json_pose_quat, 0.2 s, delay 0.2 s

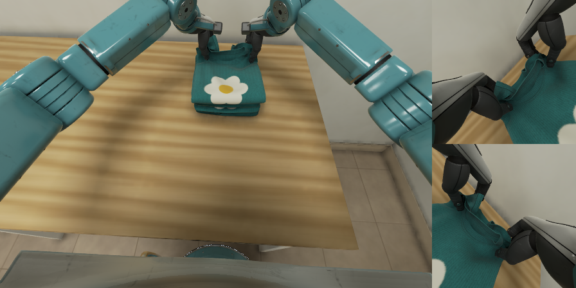R 696 -76 891, 1 7 -100, 98 18 2, 3, tips 15 38 124, 22 56 126, 2 55 125. L 697 57 893, 2 -7 -100, -98 19 -3, 3, tips 17 -41 123, 21 -58 126, 4 -58 125. Base. Camera 168 3 1267, 51 2 -86, 5 -100 0
{"right": {"position": [0.696, -0.076, 0.891], "rotation": [0.020, -0.640, -0.767, -0.030], "gripper": 0.003, "thumb": [0.015, 0.038, 0.124], "index": [0.022, 0.056, 0.126], "middle": [0.002, 0.055, 0.125]}, "left": {"position": [0.697, 0.057, 0.893], "rotation": [0.013, 0.635, -0.772, 0.031], "gripper": 0.003, "thumb": [0.017, -0.041, 0.123], "index": [0.021, -0.058, 0.126], "middle": [0.004, -0.058, 0.125]}, "base": [0.000, 0.000, 0.000]}

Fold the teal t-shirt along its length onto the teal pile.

{"right": {"position": [0.704, -0.075, 0.889], "rotation": [0.017, -0.640, -0.768, -0.033], "gripper": 0.000, "thumb": [0.019, 0.068, 0.110], "index": [0.020, 0.035, 0.116], "middle": [0.005, 0.045, 0.120]}, "left": {"position": [0.706, 0.056, 0.891], "rotation": [0.010, 0.634, -0.772, 0.034], "gripper": 0.000, "thumb": [0.019, -0.067, 0.111], "index": [0.020, -0.037, 0.117], "middle": [0.004, -0.047, 0.120]}}
